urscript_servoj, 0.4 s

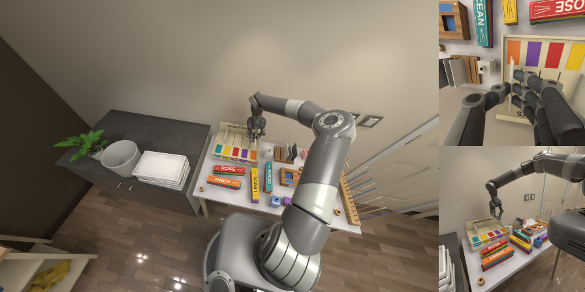R joints 22 66 58 79 -89 86 -70, 701 83 203, 0 -14 -99, -1 99 -14, 0, tips 0 -12 175, 30 10 178, 0 9 178, -30 9 177. Torso joints 889. Base. Camera 13 174 950, 59 14 -79, 22 -97 0
servoj([0.3902, 1.1544, 1.0201, 1.3805, -1.5574, 1.5031, -1.2236])
rq_move(255)
set_thumb([0.000, -0.012, 0.175])
set_index([0.030, 0.010, 0.178])
set_middle([0.000, 0.009, 0.178])
set_ring([-0.030, 0.009, 0.177])
set_torso([0.889])
set_base([0.000, 0.000, 0.0000])

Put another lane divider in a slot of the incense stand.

servoj([0.4173, 1.1625, 1.0518, 1.3753, -1.5298, 1.4905, -1.2453])
rq_move(254)
set_thumb([0.000, -0.002, 0.171])
set_index([0.030, 0.005, 0.175])
set_middle([0.000, 0.001, 0.175])
set_ring([-0.030, 0.005, 0.175])
set_base([0.000, 0.000, 0.0005])
